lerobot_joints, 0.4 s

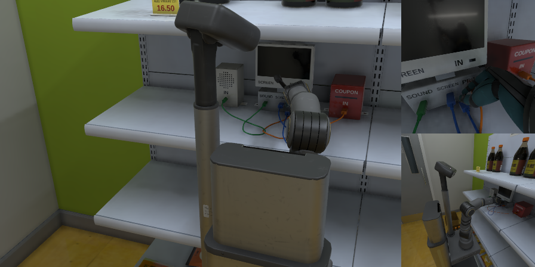R joints -51 -11 -36 109 -29 20 88, 542 113 44, 49 61 -63, 80 -60 3, 0, tips 13 31 105, 14 46 105, 5 37 62. Torso joints 299. Base. Camera -855 -177 593, 83 37 -42, 39 -92 -4
{"j1.pos": -51.0, "j2.pos": -10.8, "j3.pos": -36.2, "j4.pos": 109.5, "j5.pos": -28.6, "j6.pos": 19.6, "j7.pos": 87.6, "grip.pos": 0, "thumb_x.pos": 12.7, "thumb_y.pos": 31.2, "thumb_z.pos": 104.6, "index_x.pos": 13.7, "index_y.pos": 45.6, "index_z.pos": 105.3, "middle_x.pos": 5.5, "middle_y.pos": 36.9, "middle_z.pos": 62.4, "t1.pos": 299.2, "forward.pos": 0.0, "left.pos": 0.0, "turn_left.pos": 0.0}

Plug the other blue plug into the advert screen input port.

{"j1.pos": -43.3, "j2.pos": -9.4, "j3.pos": -19.1, "j4.pos": 103.3, "j5.pos": -46.7, "j6.pos": 44.8, "j7.pos": 108.9, "grip.pos": 6, "thumb_x.pos": 12.8, "thumb_y.pos": 26.9, "thumb_z.pos": 104.2, "index_x.pos": 12.8, "index_y.pos": 51.8, "index_z.pos": 105.5, "middle_x.pos": 5.5, "middle_y.pos": 36.9, "middle_z.pos": 62.5, "t1.pos": 299.2, "forward.pos": 0.0, "left.pos": 0.0, "turn_left.pos": 0.0}
